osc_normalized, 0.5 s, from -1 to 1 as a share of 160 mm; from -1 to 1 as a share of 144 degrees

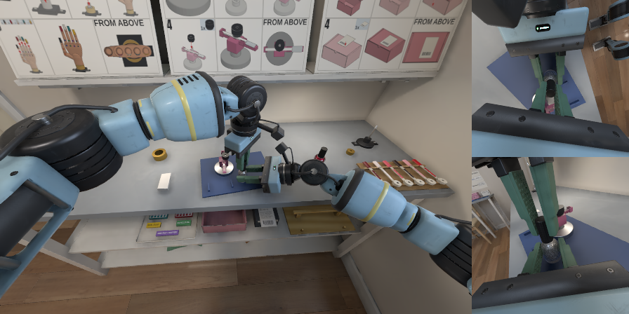R 573 -32 811, 27 92 -30, 96 -28 0, 32. L 574 -31 859, 0 1 -100, -81 58 1, 16. Base. Head -1 43. Camera 227 -2 1211, 73 -2 -68, -3 -100 0

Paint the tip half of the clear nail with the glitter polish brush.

[0.000, 0.000, 0.000, 0.000, 0.000, 0.000, 0.63, 0.000, 0.003, 0.003, 0.000, 0.000, 0.385, 0.85, 0.000, 0.000, 0.000, 0.000, 0.000]
